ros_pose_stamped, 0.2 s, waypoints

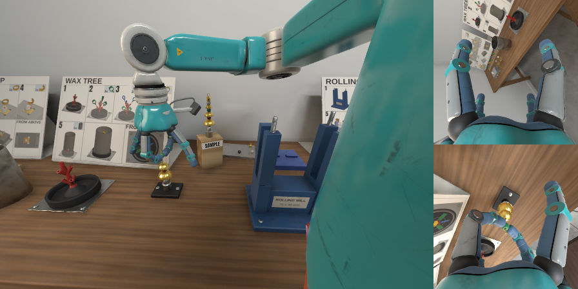R 419 -240 102, -1 1 -100, -34 94 1, 7, tips 0 -10 111, 78 0 120, 0 11 111, -87 0 116. L 387 241 323, 62 -54 -57, -78 -49 -38, 126, tips 0 73 123, 73 0 123, 0 -73 123, -73 0 123. Base. Head -53 26. Camera 132 -73 287, 55 -71 -44, -79 -61 0
right_pose: {position: {x: 0.4187, y: -0.2401, z: 0.1023}, orientation: {x: 0.172, y: -0.985, z: -0.004, w: 0.002}}
right_gripper: {position: 0.0069}
right_thumb: {thumb_x: 0.0000, thumb_y: -0.0097, thumb_z: 0.1107}
right_index: {index_x: 0.0785, index_y: 0.0000, index_z: 0.1200}
right_middle: {middle_x: 0.0000, middle_y: 0.0105, middle_z: 0.1109}
right_ring: {ring_x: -0.0865, ring_y: 0.0000, ring_z: 0.1164}
left_pose: {position: {x: 0.3872, y: 0.2412, z: 0.3228}, orientation: {x: 0.732, y: -0.500, z: 0.459, w: 0.055}}
left_gripper: {position: 0.1261}
left_thumb: {thumb_x: 0.0000, thumb_y: 0.0727, thumb_z: 0.1231}
left_index: {index_x: 0.0728, index_y: 0.0000, index_z: 0.1231}
left_middle: {middle_x: 0.0000, middle_y: -0.0728, middle_z: 0.1231}
left_ring: {ring_x: -0.0728, ring_y: 0.0000, ring_z: 0.1231}
base: {forward: 0.0000, left: 0.0000, turn_left: 0.000}
head: {pan: -0.918, tilt: 0.455}

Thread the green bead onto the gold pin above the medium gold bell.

right_pose: {position: {x: 0.4187, y: -0.2407, z: 0.0883}, orientation: {x: 0.172, y: -0.985, z: -0.004, w: 0.002}}
right_gripper: {position: 0.0000}
right_thumb: {thumb_x: 0.0000, thumb_y: -0.0066, thumb_z: 0.1087}
right_index: {index_x: 0.0786, index_y: 0.0000, index_z: 0.1199}
right_middle: {middle_x: 0.0000, middle_y: 0.0052, middle_z: 0.1077}
right_ring: {ring_x: -0.0863, ring_y: 0.0000, ring_z: 0.1166}
left_pose: {position: {x: 0.3872, y: 0.2405, z: 0.3230}, orientation: {x: 0.732, y: -0.500, z: 0.459, w: 0.054}}
base: {forward: 0.0000, left: 0.0000, turn_left: -0.001}
head: {pan: -0.913, tilt: 0.454}
